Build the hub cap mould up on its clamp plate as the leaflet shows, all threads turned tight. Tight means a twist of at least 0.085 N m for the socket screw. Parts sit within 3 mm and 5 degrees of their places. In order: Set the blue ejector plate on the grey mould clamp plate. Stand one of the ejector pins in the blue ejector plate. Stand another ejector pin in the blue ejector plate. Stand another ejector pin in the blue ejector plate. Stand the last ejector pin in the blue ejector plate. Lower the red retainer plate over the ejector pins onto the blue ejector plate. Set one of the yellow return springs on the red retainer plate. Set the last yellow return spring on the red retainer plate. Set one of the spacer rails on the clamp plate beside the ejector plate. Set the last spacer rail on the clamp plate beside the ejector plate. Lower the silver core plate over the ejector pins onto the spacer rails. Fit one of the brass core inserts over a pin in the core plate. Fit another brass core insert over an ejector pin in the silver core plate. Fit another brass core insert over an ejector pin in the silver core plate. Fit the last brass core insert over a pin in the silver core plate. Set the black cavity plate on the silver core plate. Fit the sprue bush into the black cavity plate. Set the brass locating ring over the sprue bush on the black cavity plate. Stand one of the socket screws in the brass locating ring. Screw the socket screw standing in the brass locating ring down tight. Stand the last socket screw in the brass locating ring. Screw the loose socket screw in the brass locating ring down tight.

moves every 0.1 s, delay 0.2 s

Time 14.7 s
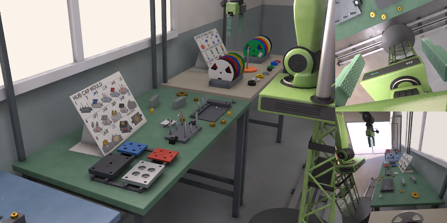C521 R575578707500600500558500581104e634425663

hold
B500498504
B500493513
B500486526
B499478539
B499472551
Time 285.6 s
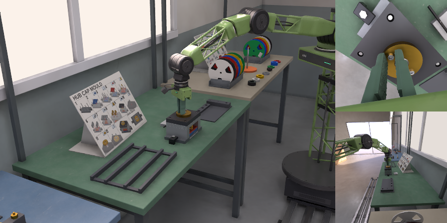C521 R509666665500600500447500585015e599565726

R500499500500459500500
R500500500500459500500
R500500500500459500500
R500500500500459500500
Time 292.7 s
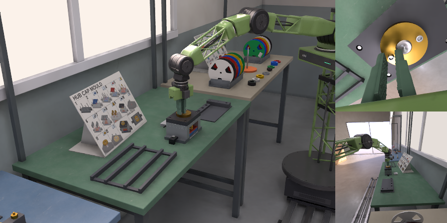C521 R509666665500600500575500567015e599565726

R500500499500459500500
R500500500500459500500
R500500500500459500500
R500500500500459500500
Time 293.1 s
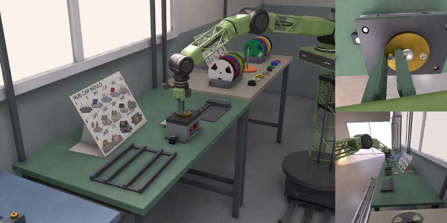C521 R509666665500600500522500598015e599565726

R500500500500459500500
R500500500500459500500
R500500500500459500500
R500500500500459500500
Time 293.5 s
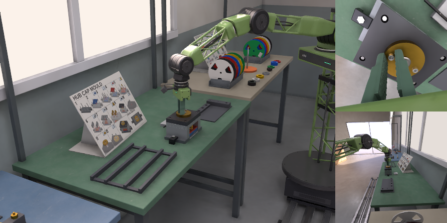C521 R509666665500600500461500592015e599565726

R500500500500459500500
R500500500500459500500
R500500500500459500500
R500500500500459500500
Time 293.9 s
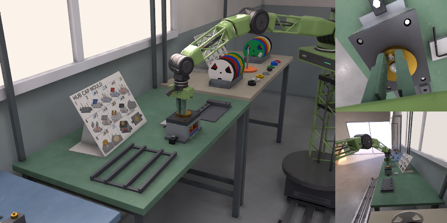C521 R509666665500600500415500553015e599565726

R500500500500459500500
R500500500500459500500
R500500500500459500500
R500500500500459500500
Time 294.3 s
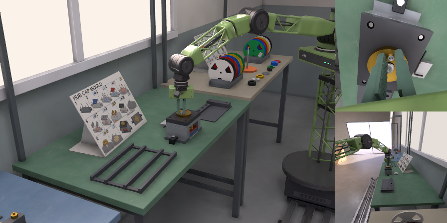C521 R509666665500600500400500494015e599565726

R500500500500459500500
R500500500500459500500
R500500500500459500500
R500500500500459500500
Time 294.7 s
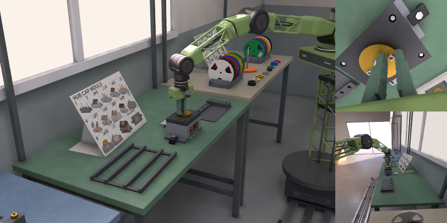C521 R509666665500600500423500437015e599565726

R500500500500464500485
R500500500500479500500
hold
hold
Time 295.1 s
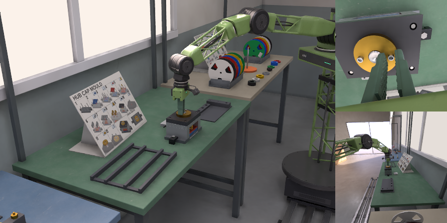C521 R509666665500600500471500404015e600565726

hold
hold
R500500500500518500500
R500500500500535500500
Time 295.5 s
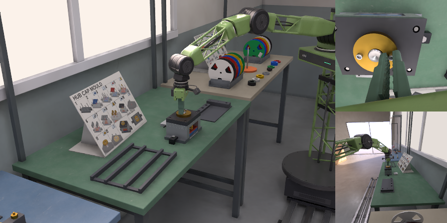C521 R509666665500600500477500403008e600565726

R500500500500540500500
R500500500500541500500
R500500500500541500500
R500500500500541500500
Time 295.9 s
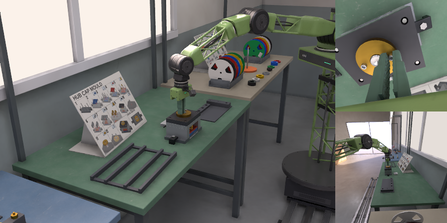C521 R509666665500600500434500425008e599565726

R500500500500541500500
R500500500500541500500
R500500500500541500500
R500499500500541500500
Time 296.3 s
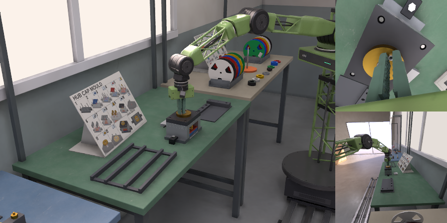C521 R509666665500600500403500477008e599565726

R500499500500541500500
R500499500500541500500
R500499500500541500500
R500499500500541500500
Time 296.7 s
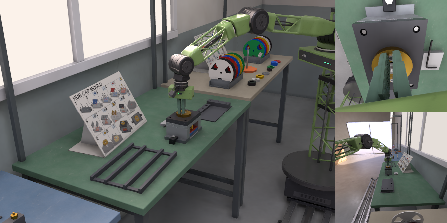C521 R509666665500600500408500538008e599565726

R500499500500541500500
R500499500500541500500
R500499500500541500500
R500499500500541500500
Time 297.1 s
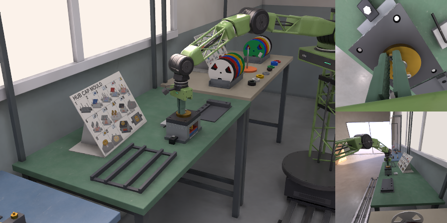C521 R509666665500600500447500585008e599565726

R500499500500541500500
R500499500500541500500
R500499500500541500500
R500499500500541500500
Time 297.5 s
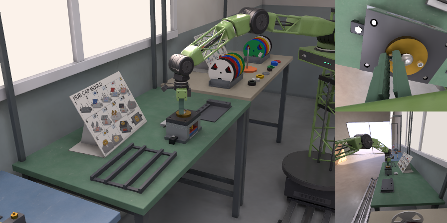C521 R509666665500600500506500600008e599564726

R500499500500541500500
R500499500500541500500
R500499500500541500500
R500499500500541500500
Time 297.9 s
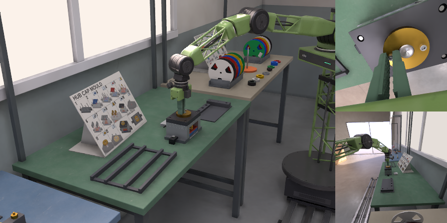C521 R509666665500600500563500578008e600564726

R500499500500541500500
R500499500500541500500
R500499500500541500500
R500499500500541500500
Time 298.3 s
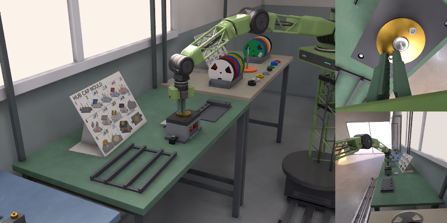C521 R509666665500600500596500527008e600564726

R500499500500541500500
R500499500500541500500
R500499500500541500500
R500499500500536500510
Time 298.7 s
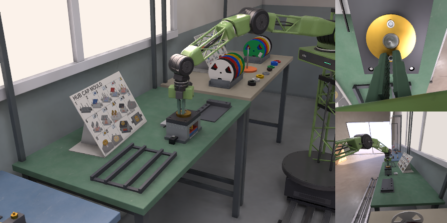C521 R509666665500600500594500466008e600565726

R500499500500520500507
R500499500500506500500
R500500500500501500500
hold
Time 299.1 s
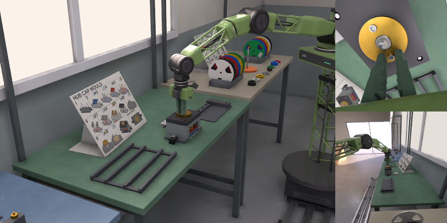C521 R509666665500600500573500431015e600565726

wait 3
R500500500500483500500
R500500500500465500500
R500500500500459500500
R500500500500459500500
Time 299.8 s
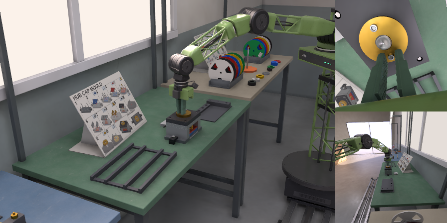C521 R509666665500600500579500439015e600565726

R500500500500459500500
R500500500500459500500
R500500500500459500500
R500500500500459500500
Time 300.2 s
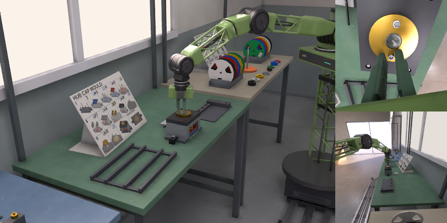C521 R509666665500600500600500496015e600565726

R500500500500459500500
R500500500500459500500
R500500500500459500500
R500500500500459500500
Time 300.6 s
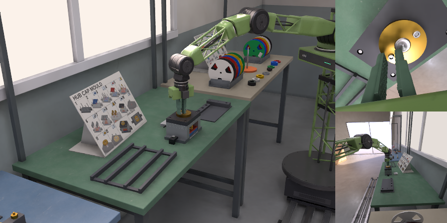C521 R509666665500600500584500555015e600564726

R500500500500459500500
R500500500500459500500
R500500500500459500500
R500500500500459500500
